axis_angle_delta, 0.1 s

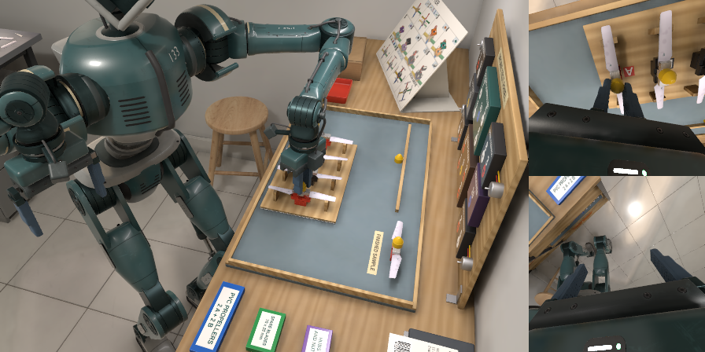R 280 -302 1059, 0 0 -100, 4 -100 0, 110. L 388 183 851, -1 1 -100, -2 100 1, 22. Base. Camera 910 -468 1589, -54 54 -65, 73 69 -3

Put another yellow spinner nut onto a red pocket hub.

right position: 0.0 0.0 0.0
left position: -0.1 -0.1 -0.2; rotation: 0.01 0.00 -1.00 28.7; gripper: 0.0
base: 0.0 0.0 0.0
